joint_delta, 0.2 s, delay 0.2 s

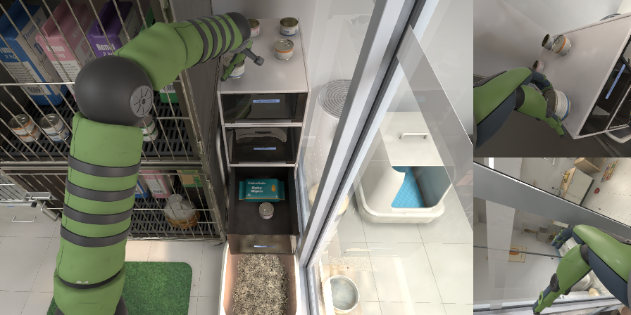R joints -37 9 -4 143 3 -44 91, 504 72 1219, 35 93 10, 89 -30 -34, 118, tips 15 -28 141, 23 110 144, 6 110 144. L joints 52 18 -15 77 -42 33 18, 275 939 1071, -38 18 -91, -42 -91 0, 72, tips 15 2 146, 23 -87 144, 6 -84 144. Torso joints 458. Camera 356 158 1681, -7 59 -81, 100 4 -6

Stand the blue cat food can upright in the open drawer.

L498491504493507516488485t501478503i498523496m500513497
